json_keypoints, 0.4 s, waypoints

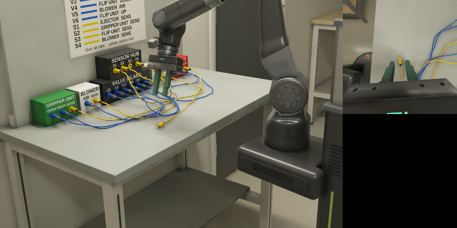R 396 245 122, -11 39 -91, 96 28 0, 26. Base. Camera -733 1213 589, 70 -63 -35, -68 -73 -4
{"arm": {"points": [409.8, 198.1, 231.7, 374.1, 238.1, 121.9, 418.4, 251.3, 122.0]}, "base": [0.0, 0.0, 0.000]}

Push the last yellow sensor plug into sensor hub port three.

{"arm": {"points": [409.1, 205.3, 167.6, 371.1, 244.0, 58.0, 414.8, 259.4, 58.1]}, "base": [0.2, 0.0, 0.000]}
